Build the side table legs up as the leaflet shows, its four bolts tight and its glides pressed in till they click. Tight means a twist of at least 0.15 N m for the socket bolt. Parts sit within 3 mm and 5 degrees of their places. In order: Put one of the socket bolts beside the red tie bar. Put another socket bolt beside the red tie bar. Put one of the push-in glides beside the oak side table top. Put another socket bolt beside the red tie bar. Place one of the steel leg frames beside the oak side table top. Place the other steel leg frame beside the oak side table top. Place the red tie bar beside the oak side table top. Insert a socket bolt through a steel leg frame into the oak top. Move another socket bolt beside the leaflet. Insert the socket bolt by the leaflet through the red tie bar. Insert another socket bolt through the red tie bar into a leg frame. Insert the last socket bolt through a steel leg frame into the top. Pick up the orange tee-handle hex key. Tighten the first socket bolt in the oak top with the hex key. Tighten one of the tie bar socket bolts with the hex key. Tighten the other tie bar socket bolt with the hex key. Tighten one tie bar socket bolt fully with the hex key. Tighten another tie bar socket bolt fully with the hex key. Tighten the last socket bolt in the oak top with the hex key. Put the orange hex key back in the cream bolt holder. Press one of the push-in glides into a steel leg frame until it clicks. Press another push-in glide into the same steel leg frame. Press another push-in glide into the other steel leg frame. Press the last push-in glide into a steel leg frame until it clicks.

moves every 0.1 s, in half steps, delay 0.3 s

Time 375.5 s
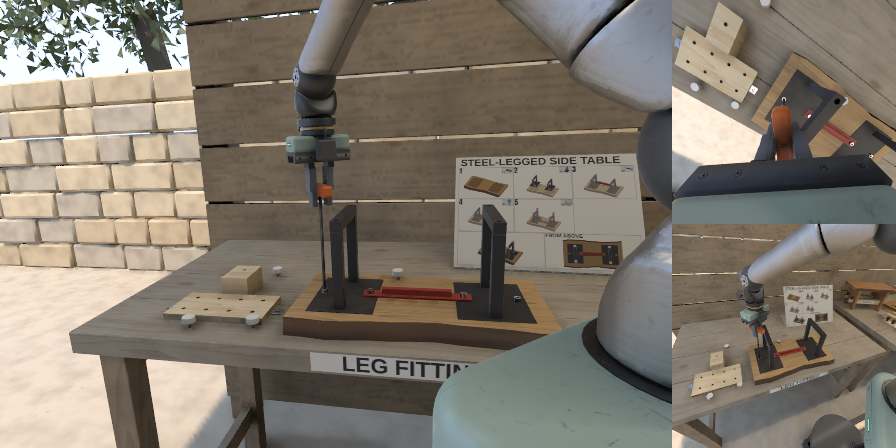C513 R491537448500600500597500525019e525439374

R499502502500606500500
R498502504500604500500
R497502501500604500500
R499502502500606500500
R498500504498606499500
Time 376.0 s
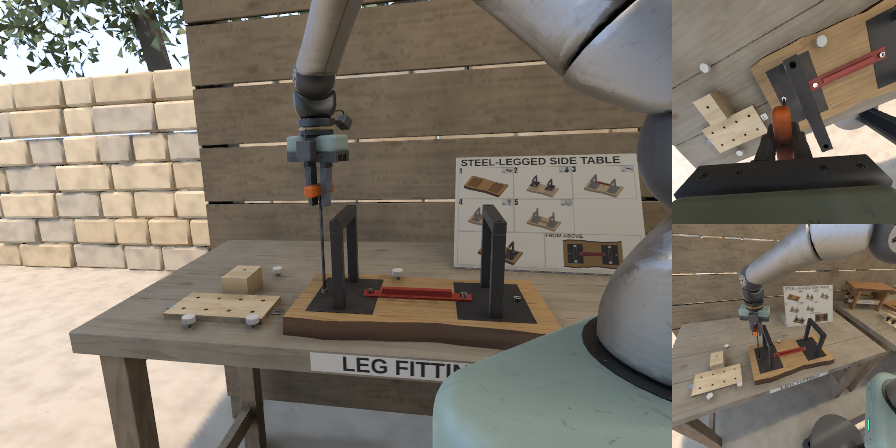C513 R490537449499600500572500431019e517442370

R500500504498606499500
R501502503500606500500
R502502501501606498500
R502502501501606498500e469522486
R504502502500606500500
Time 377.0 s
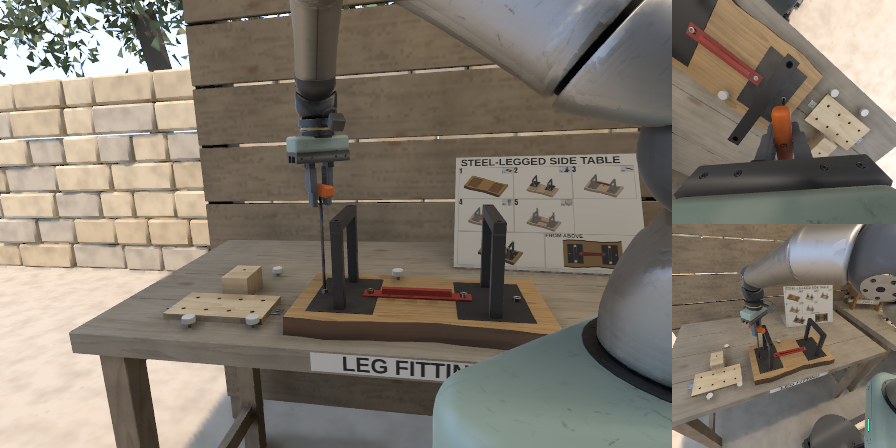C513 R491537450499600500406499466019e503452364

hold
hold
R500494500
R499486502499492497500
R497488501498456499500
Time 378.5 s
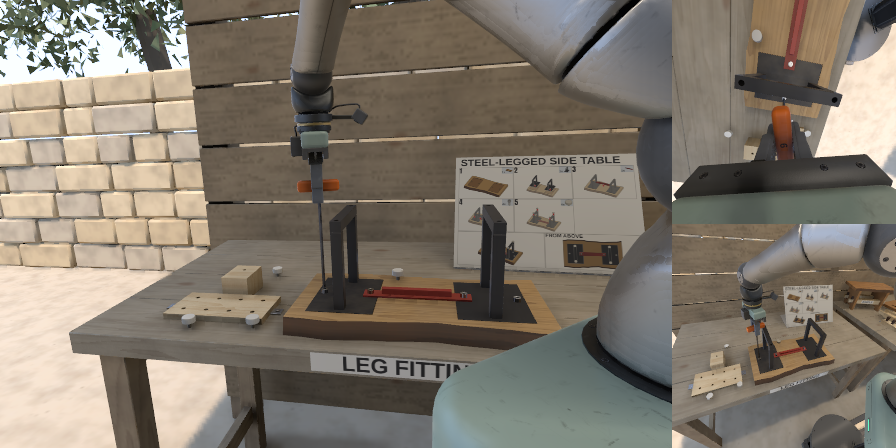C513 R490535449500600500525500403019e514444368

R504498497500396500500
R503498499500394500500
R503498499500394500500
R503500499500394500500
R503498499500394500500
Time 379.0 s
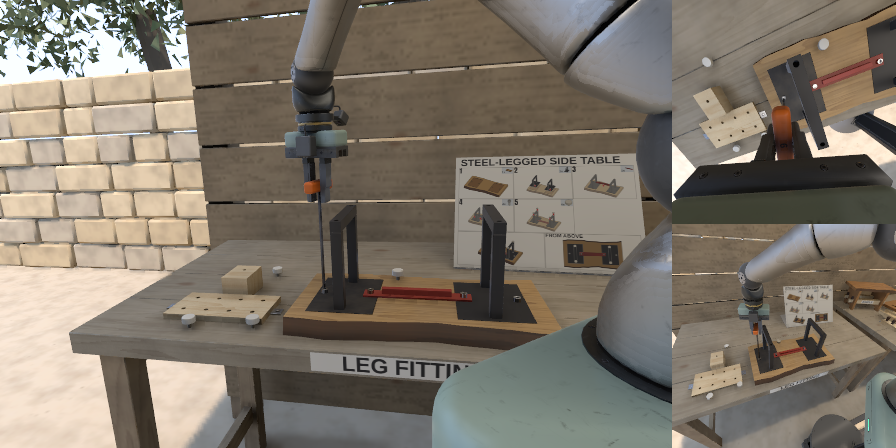C513 R490534448500600500596500471019e521440371

R504498500500396500500
R504498500502396501500
R504500502502394501500
R503500504500394500500
R503498504500396500500e518500514
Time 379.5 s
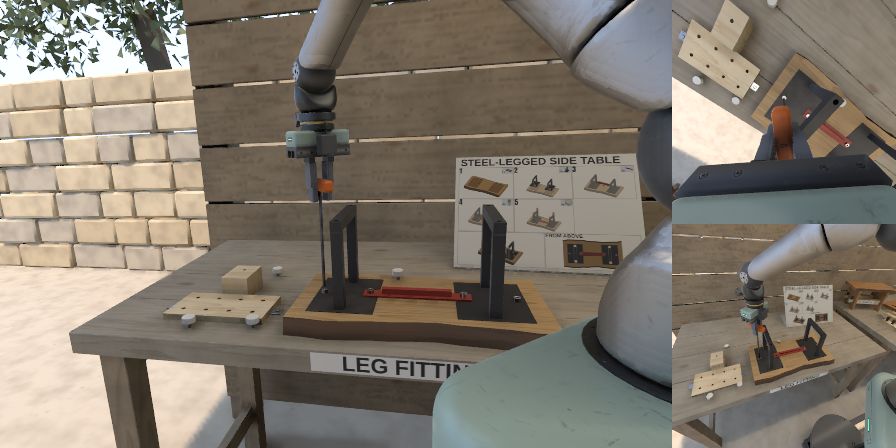C513 R491534448499600500575500566019e529438375

R503498504501396498500
R501498503503394499500
R500500504500394500500
R498500504500394500500
R498500504500402500500
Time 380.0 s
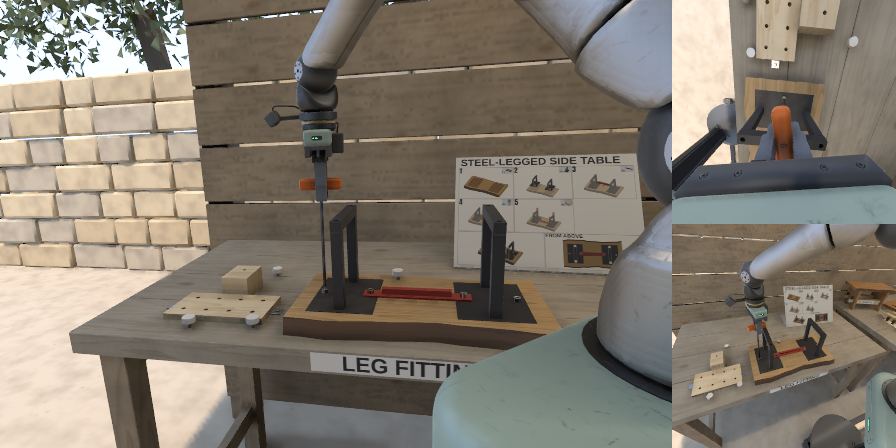C513 R492534449500600500483499599019e535438379

R499502502500440500500
R500506500
hold
R500500500500500500500
hold
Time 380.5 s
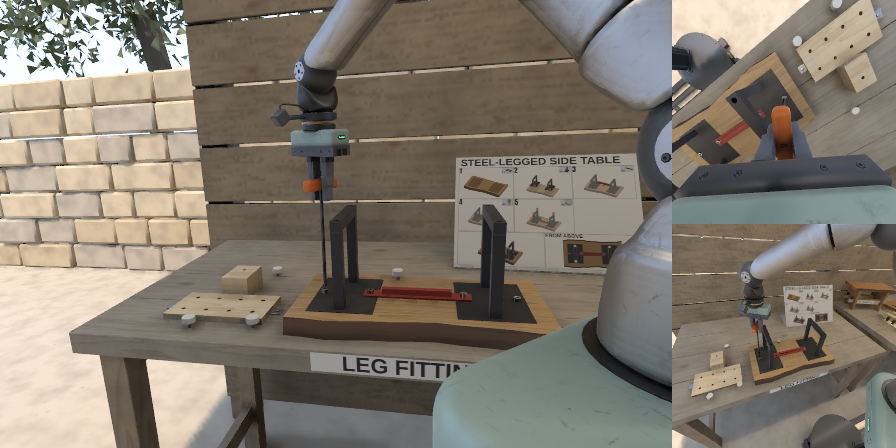C513 R491535450500600500425500566019e539439382

R500500500
hold
R500502500
R500504500
R500508500
R500510500
R500506500
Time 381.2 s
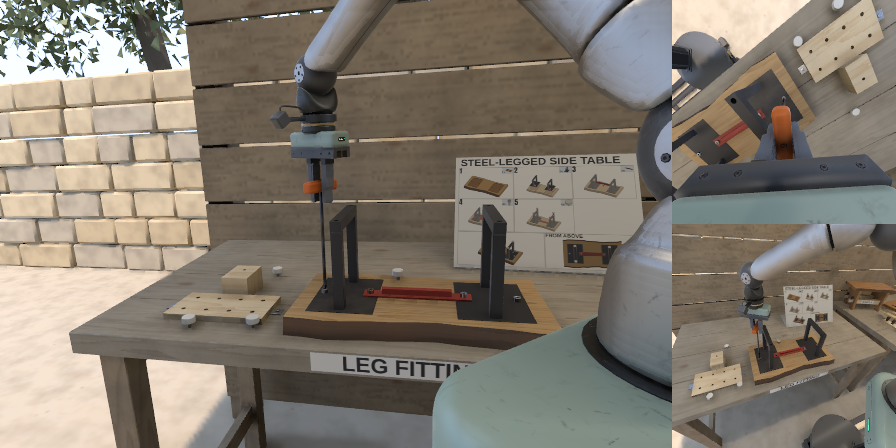C513 R491535450500600500425500566019e539439383

R500502500500506500500
R501502498500544500500
R501500498500584500500
R499500497498598499500
R499500497498600499500
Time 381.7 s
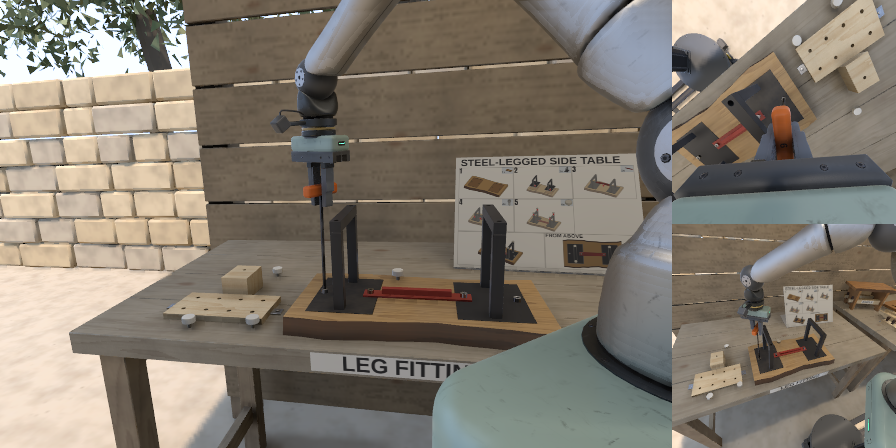C513 R492537450499600500435499576019e538439382

R500500496500602500500
R500500496500602500500
R499500497498602499500
R498500499498602499500
R498500499500602500500e469504481
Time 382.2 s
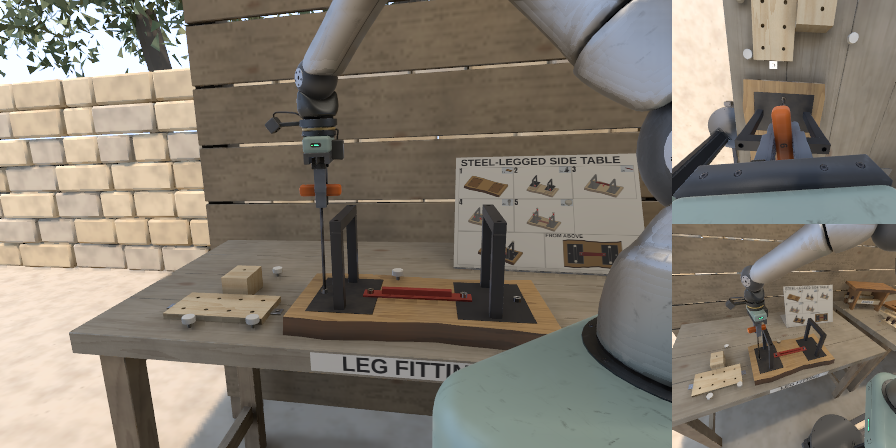C513 R491537449499600500527500596019e532438378

R498502499500602500500
R496502498500602500500
R497502501500602500500
R497502501500602500500
R497502501500602500500
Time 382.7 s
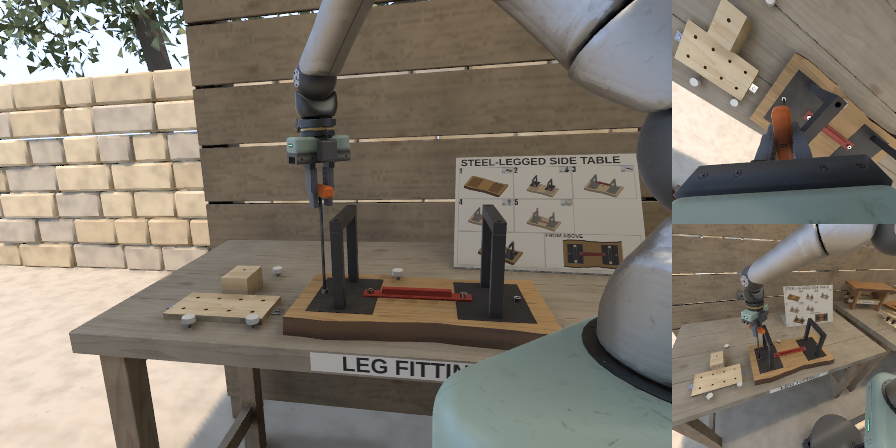C513 R491537448500600500595500530019e524440374

R497502501500602500500
R497502501500602500500
R498502504500602500500
R498502504500596500500
R499502502500560500500
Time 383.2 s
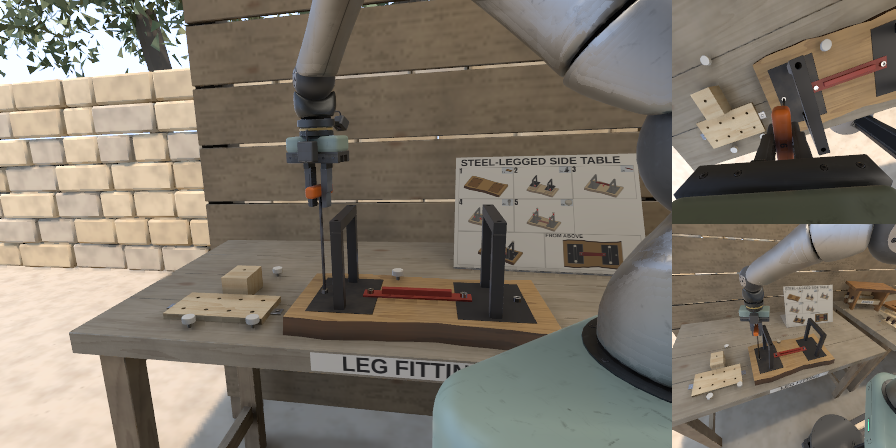C513 R490537449499600500578500437019e518442370

hold
hold
hold
R498502499501518498500
R498502499500534500500e484508492
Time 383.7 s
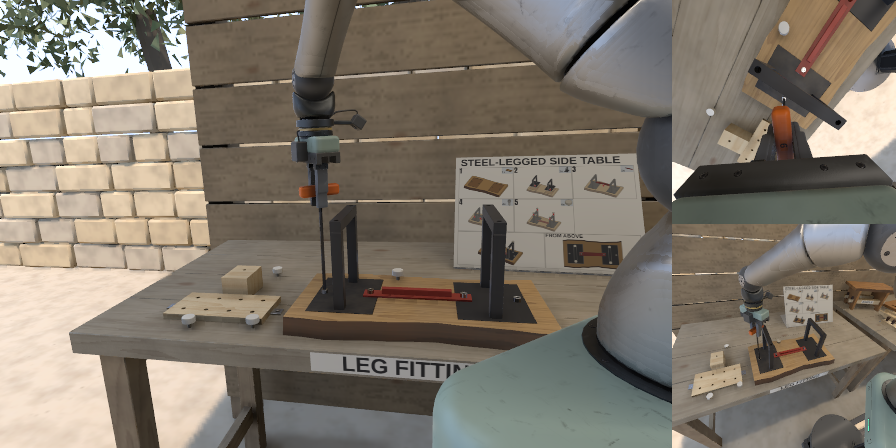C513 R490537449499600500543500410019e514444369

R498502499500538500500
R498502499500536500500
R500502500500524500500
hold
hold
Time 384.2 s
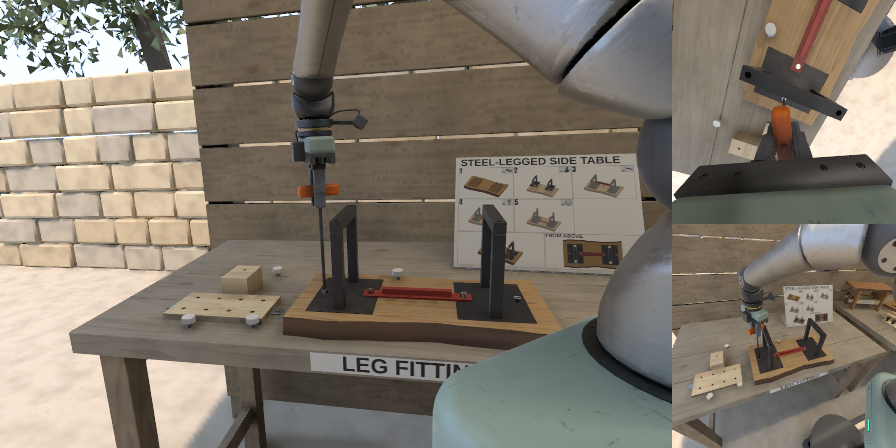C513 R490537449500600500521500402019e512445367

R498500499500492500509
R498500499501482498500
R502500501502486488500
R505500503505494478500
R509500505508498472500
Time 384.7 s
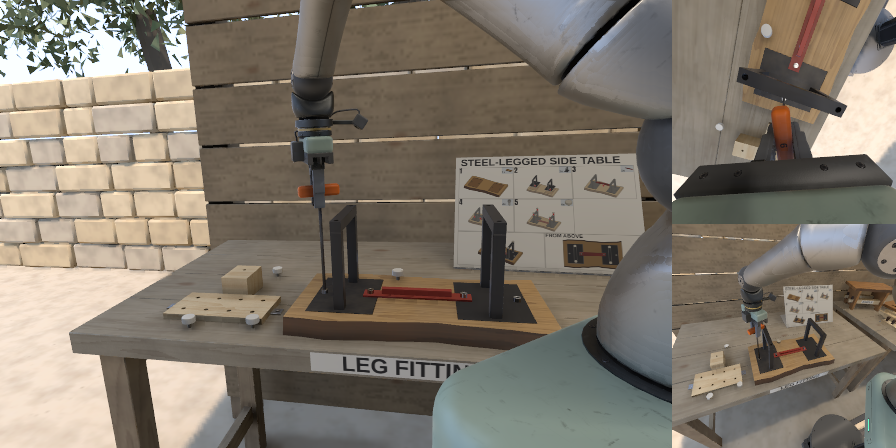C513 R489537449500600501524500403019e512445367

R508498502509500471500
R506498501509500471500
R506498501508500472500
R508498502508500472500
R507498504508500472500
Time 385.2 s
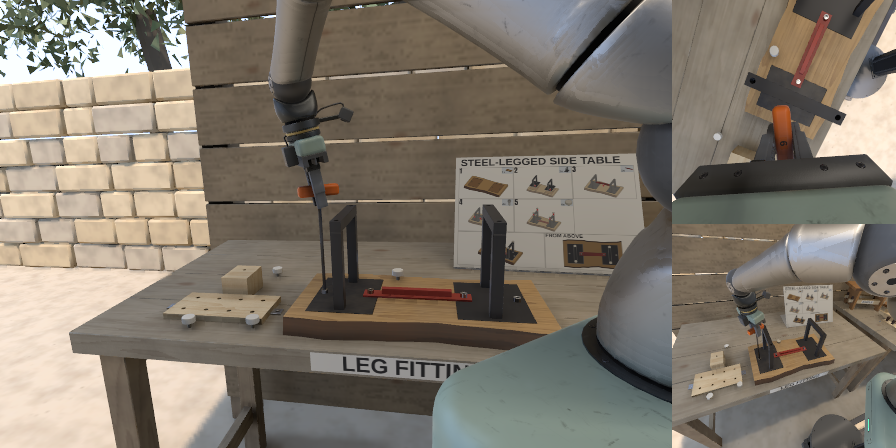C513 R491537449524597507527500404020e504451364

R505498503508500472500
R506498501507500474500
R504500500506500485500
R502500501
hold
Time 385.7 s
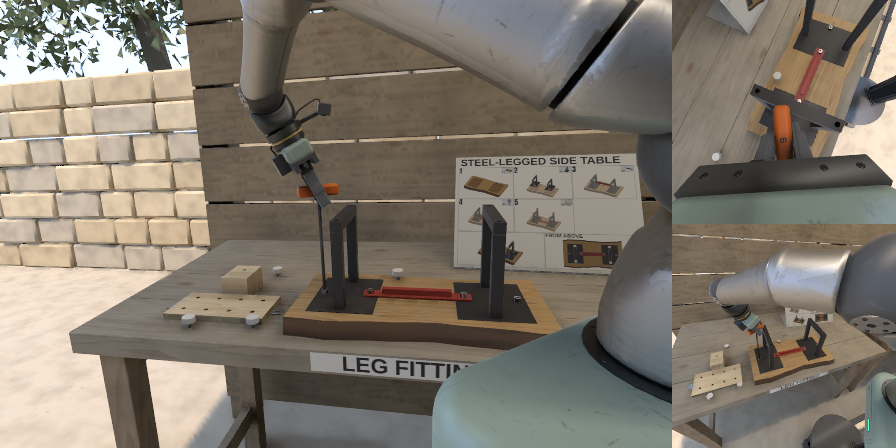C513 R493536450547587513527500404020e496459361

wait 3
R500502500
hold
hold
R499502502500500500490
hold
hold
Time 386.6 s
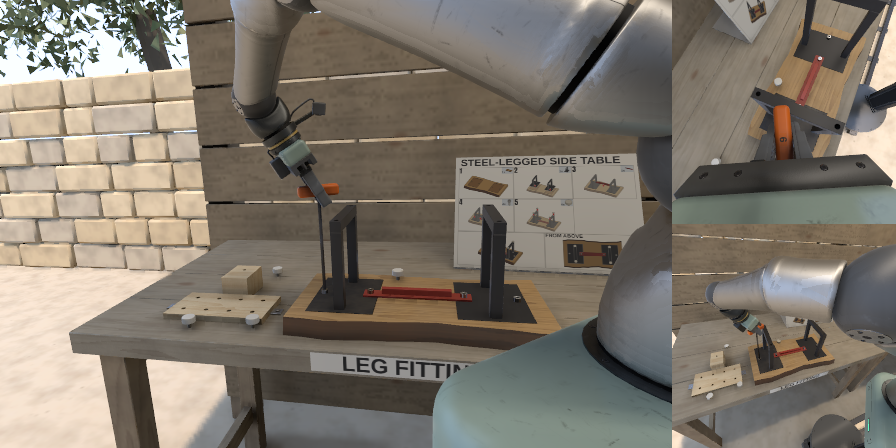C513 R493536450549586514527501404020e495460360

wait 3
R498502499
hold
R498496499
R500492500
hold
hold
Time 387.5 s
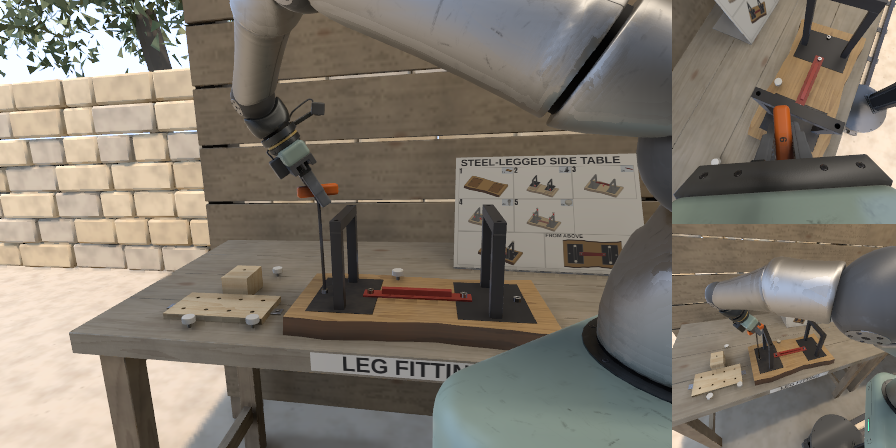C513 R493536450549586514527501404019e495460360

hold
R496494503500498500500
R492486507500492500500
R478474520500478500500
R462466532500460500500
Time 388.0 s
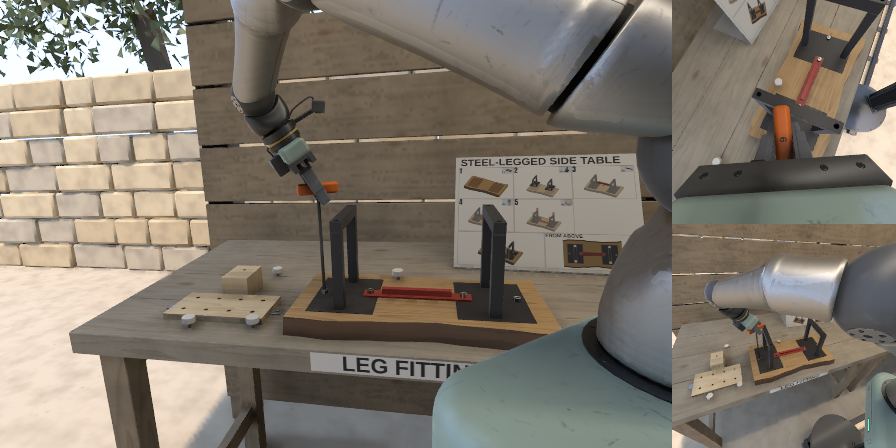C513 R493534450549586514527501404019e495460360

R451466542500442500500
R442468546500428500500
R438476544502418501500
R438486539502412501500
R443492531502410501500
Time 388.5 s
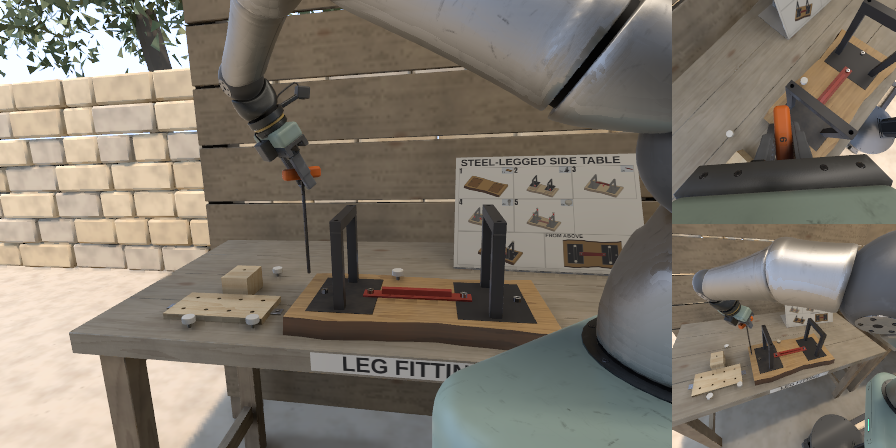C513 R481526459538586534566500425019e498456360

R446496525500410500500
R445496523500410500500
R443496522502410501500
R444498520499412502500
R446498516499412502500
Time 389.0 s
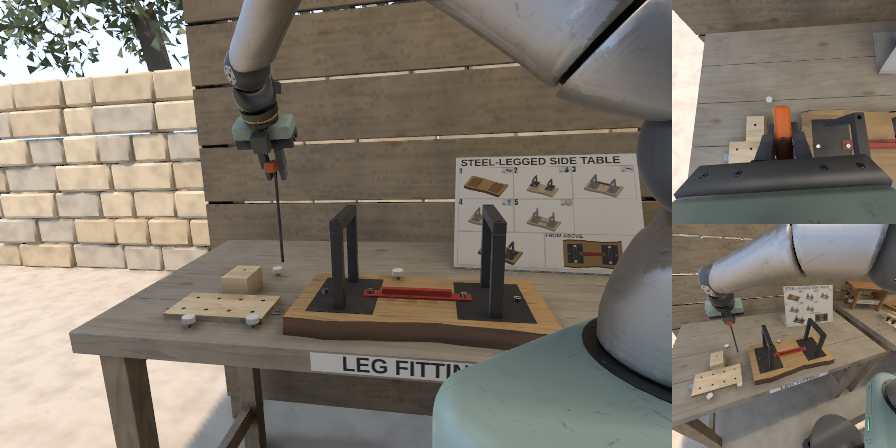C513 R465524468500586551600500501019e509445363

R445496518499410502500
R445494518500410500500
R449498523499416502500
R456502524499426502500
R464506524501442503500
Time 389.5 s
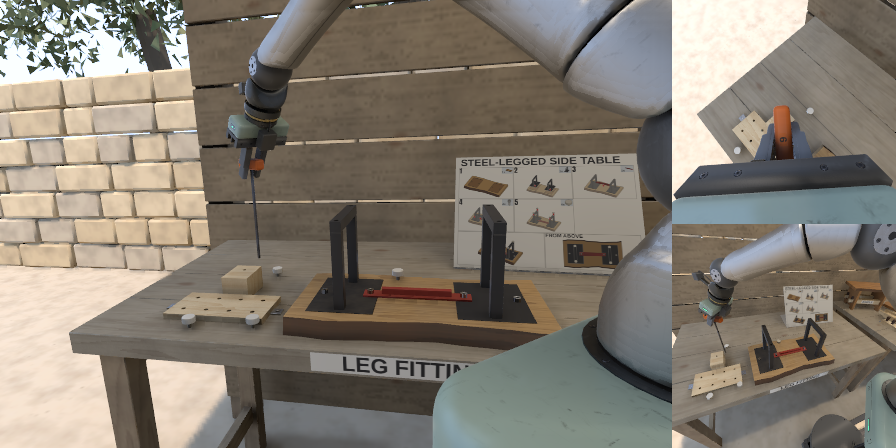C513 R449523473461586534565499576019e526449384

R475512521501460503500
R486512513499478502500
R494510506500492500500
R498504499500498500500
hold
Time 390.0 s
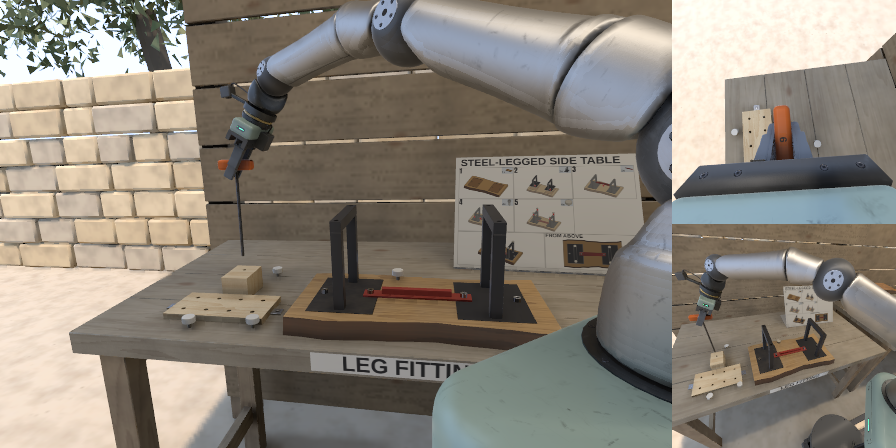C513 R441525479449585511522500598019e525472399

hold
R500500500
R500502500
R500508500
R500514500
R503520499
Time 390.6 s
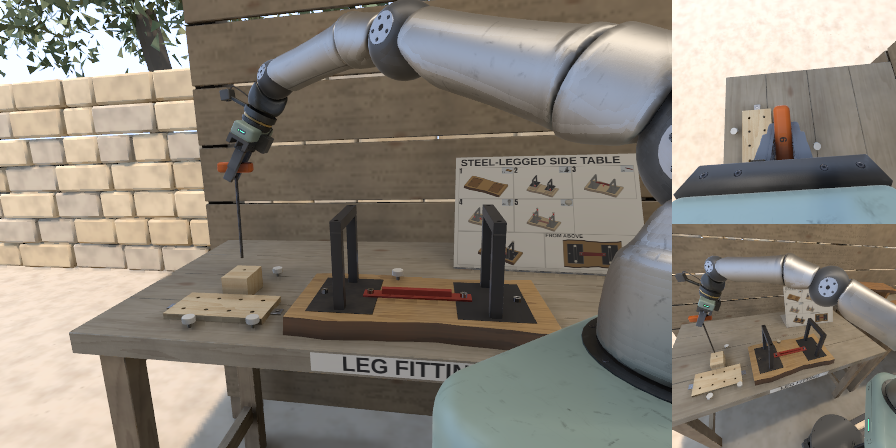C513 R441525479449585511521500598019e524473400

R503524499501500498500
R502522501
R501522498
R500514500
R500506500
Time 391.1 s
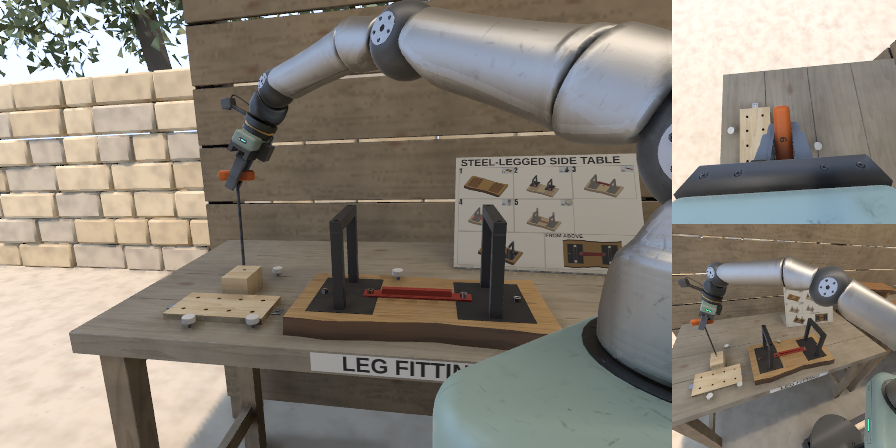C513 R441531479450586511521500598019e525474400

hold
hold
hold
R500500500
R500502500
R500516500
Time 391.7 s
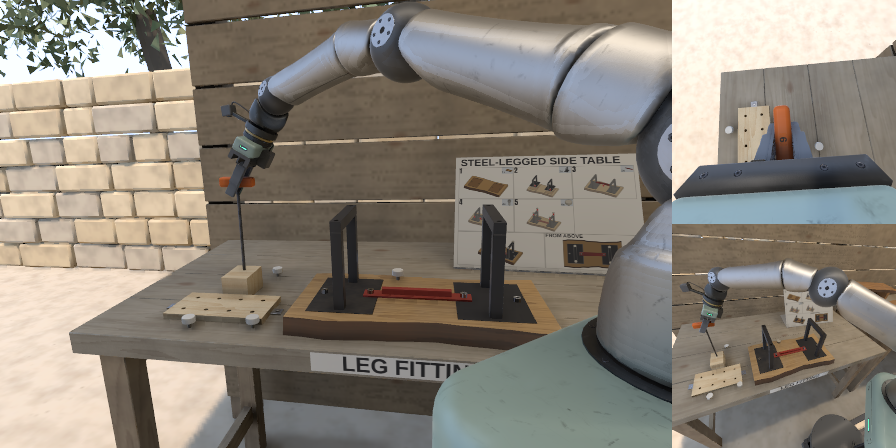C513 R441533479450586511521499598019e525474400

R500530500
R500542500
R500546500
R500538500
R500520500
hold
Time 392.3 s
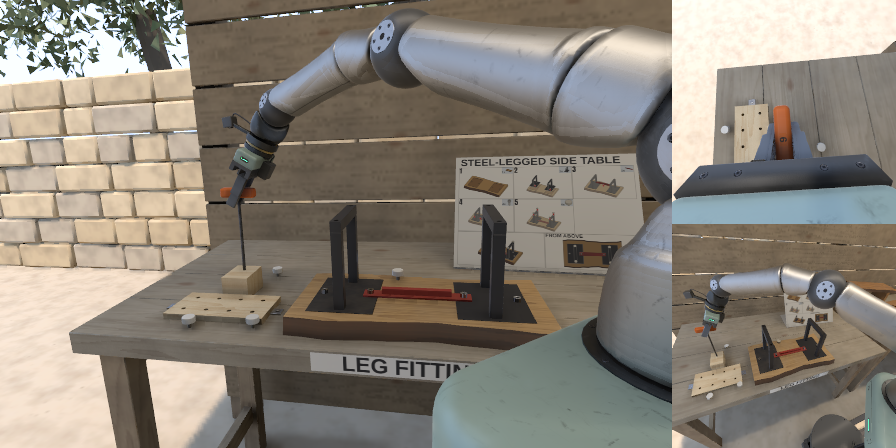C513 R441542479450586511521500598019e525477401

hold
R500500500
hold
R500500500500500500527
hold
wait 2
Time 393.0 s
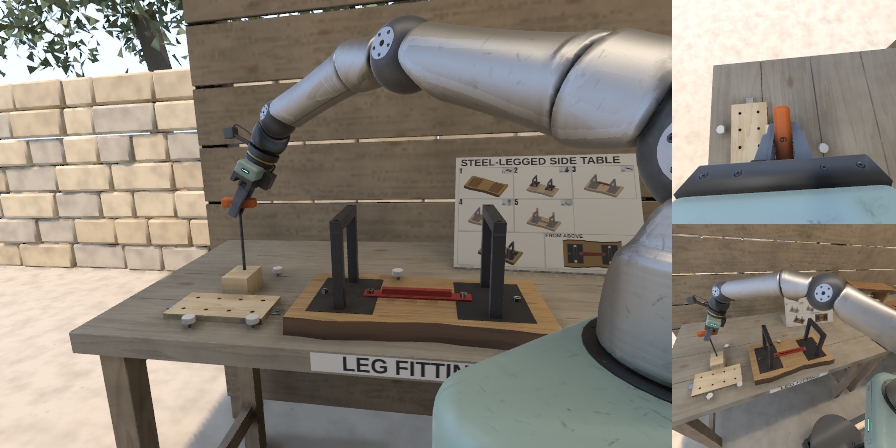C513 R441545479450586511521499598022e525478402

hold
hold
hold
hold
R500494500
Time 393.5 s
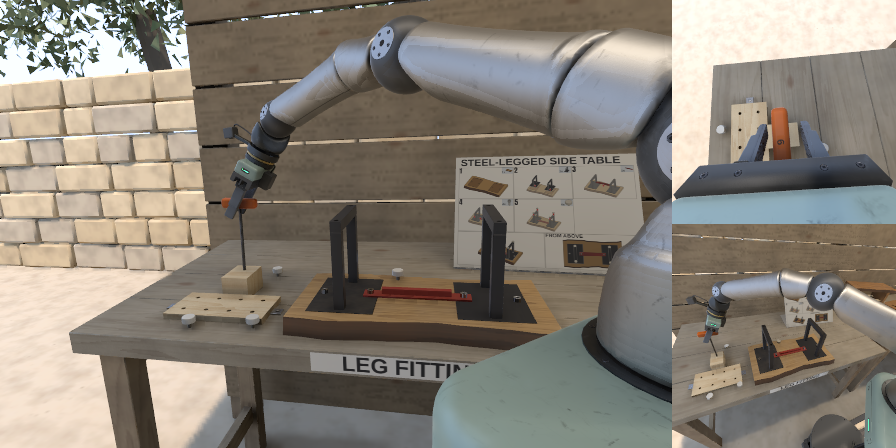C513 R441545479450586511521500598046e525478402

R500484500
R502468501
R505454503500504500500
R516440508500512500500
R527434512500522500500
R544446524500530500500
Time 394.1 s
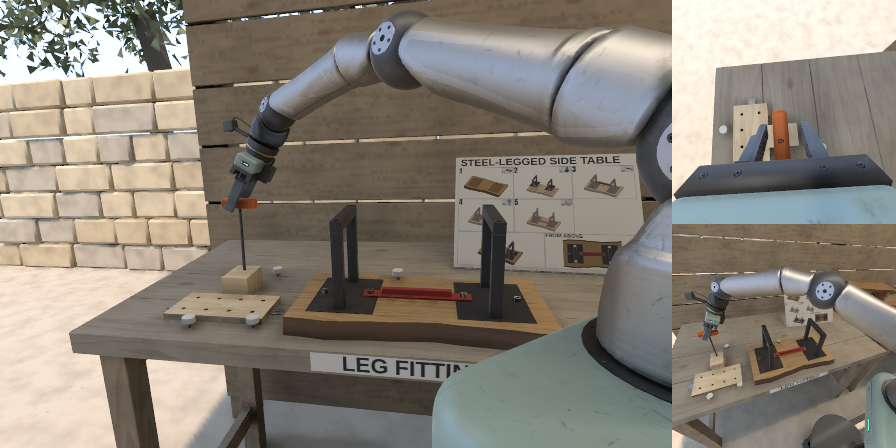C513 R442538479450586512522499598046e526475401

R557470533499534502500
R568504543499534502500
R576534549500530500500
R574560553500526500500
R569576553500522500500
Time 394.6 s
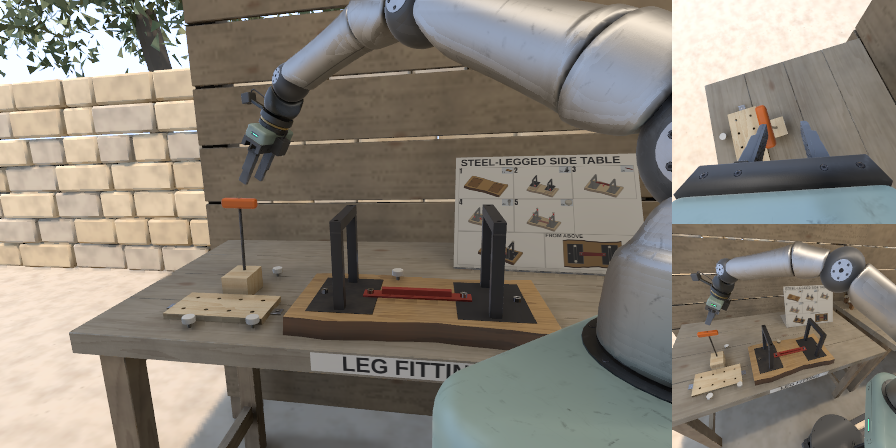C513 R455528486454585525548500588046e532462398

R552584546502520501500
R530590537502522501500
R500592525504526502500
R475592514504526505500
R460592503504526505500
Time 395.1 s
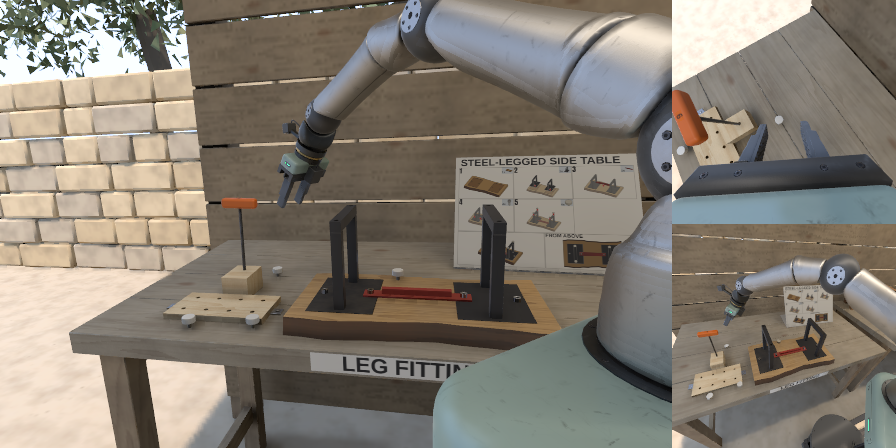C513 R471549500461585535567500575046e535471404

R453588500504526502500
R456574497504520502500
R470558497504514502500
R487536500
R494520499
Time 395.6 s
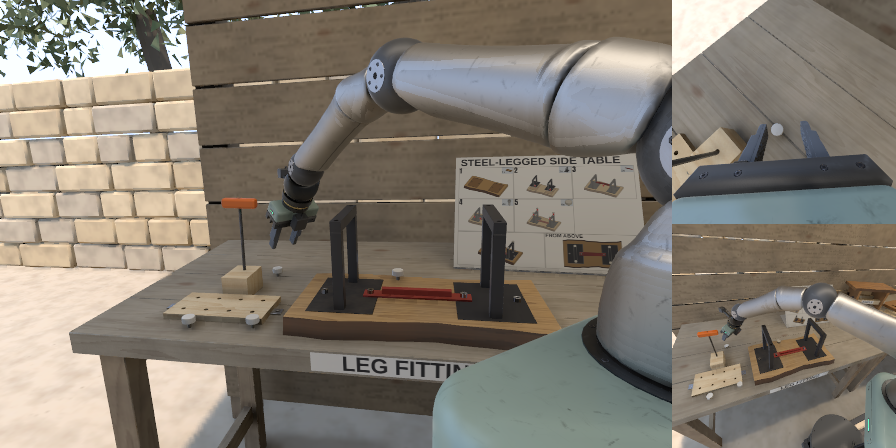C513 R461573501467583546582500557046e521488402

hold
R500502500
hold
hold
R500508500500502500500
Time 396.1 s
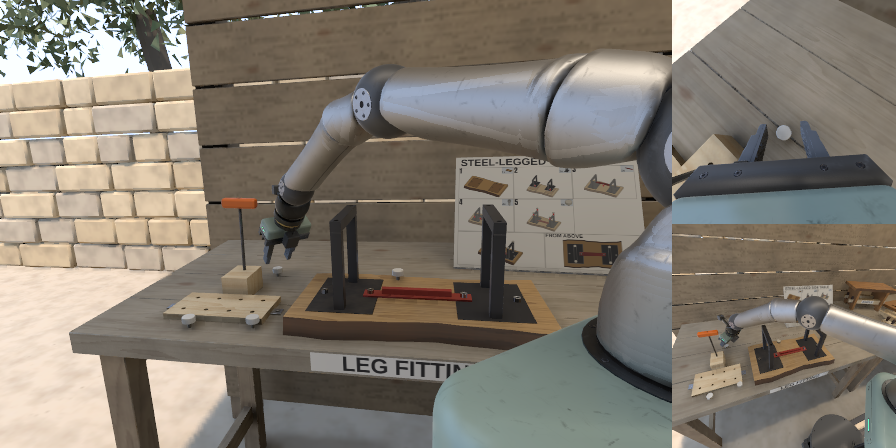C513 R459579501469582548584500555046e519493402

R499516497
R499528497
R501534498
R500528500
R500518500
R500510500
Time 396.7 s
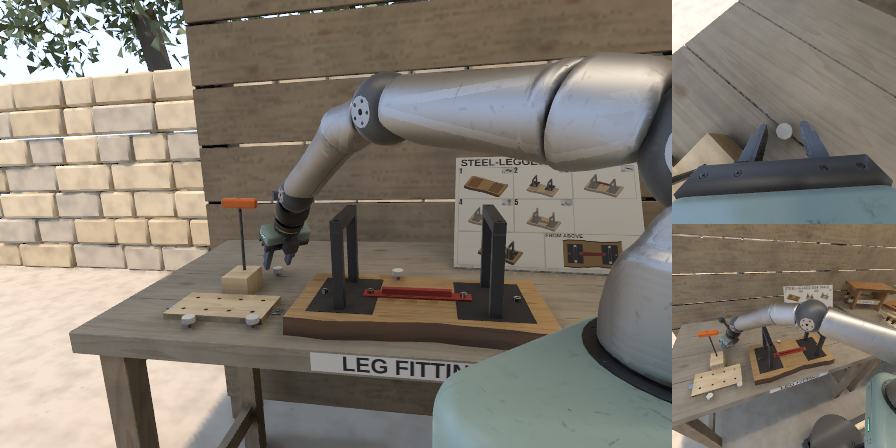C513 R459584501469582548584500554046e518496402

hold
hold
R500500500501502498460
R500500500501502498460
R498500499500500500460
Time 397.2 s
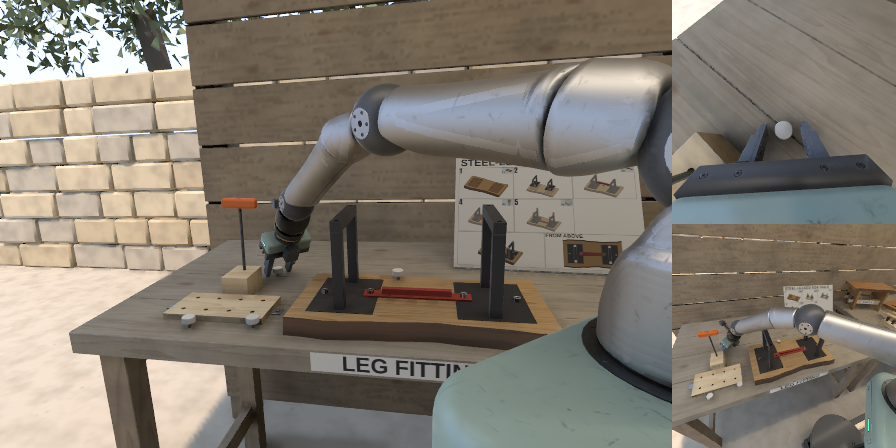C513 R459587501469582548584500554046e518499402

R500500500500498500490
R500500500500500500490
R500500500500500500490
hold
hold
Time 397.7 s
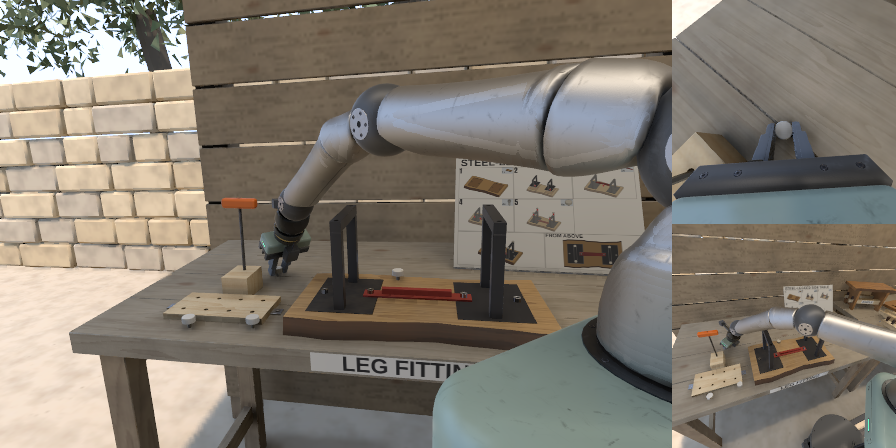C513 R459587501470582549585500553023e517499402

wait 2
R503492499
R505482498500502500500
R513462498500508500500
R521444495500514500500
R529424493500518500500
R540412489500522500500
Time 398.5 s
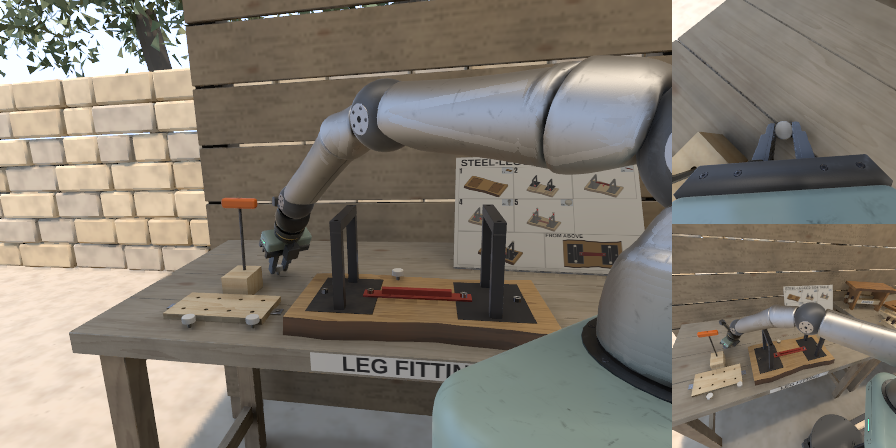C513 R460584500470582549585500552023e517493401

R548404487500528500500
R554400484500530500500
R559406475498532499500
R563416463498536499500e478426431
R567430447498538499500e472430421
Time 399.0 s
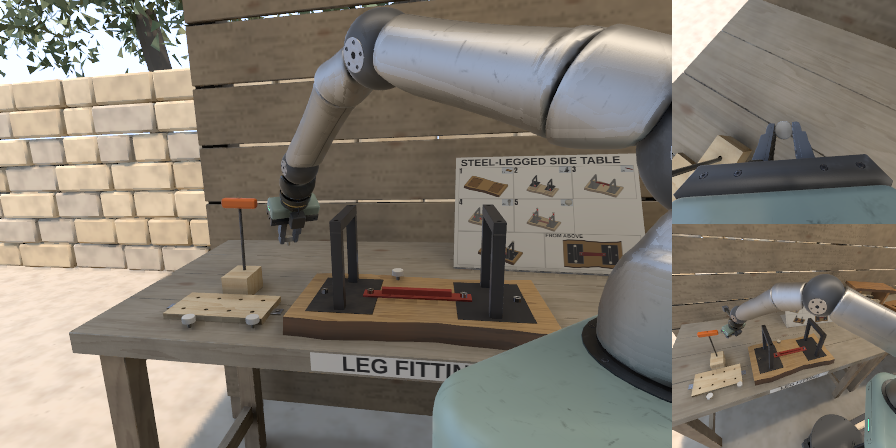C513 R470561498481581555594500533023e515469391

R572440434499538497500
R576448425501538498500
R576456421500536500500
R569464426498530499500
R557474435499522497500
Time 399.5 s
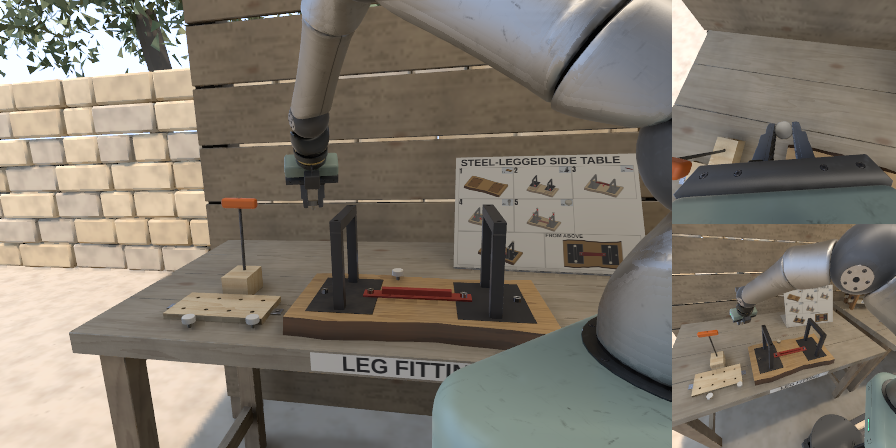C513 R489540484500582558600500500023e510449370

R542488450499514497500
R528496465
R517504482498502499500
R506506492
hold
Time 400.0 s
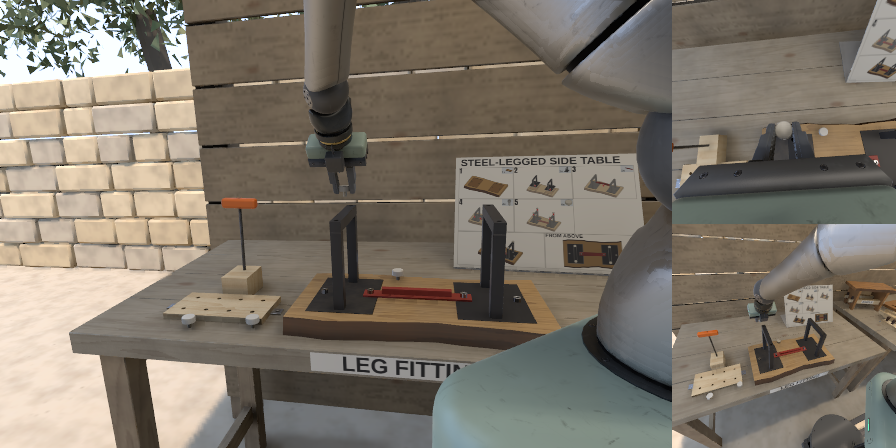C513 R505533466512582556598500478023e510439355

hold
hold
R497508501
R497516501
R499516502501500498500
